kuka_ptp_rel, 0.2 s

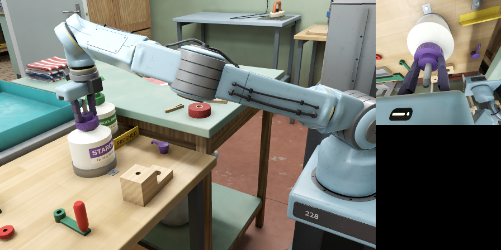R joints 41 68 -83 53 27 121 135, 341 -595 158, 0 1 -100, -100 -1 0, 37. Torso joints 419. Base. Camera 844 51 475, -75 -51 -43, -55 84 -4

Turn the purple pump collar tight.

PTP_REL {A1 -1.11, A2 1.56, A3 -4.05, A4 1.34, A5 1.24, A6 2.79, A7 13.43}
GRIP(0.0)
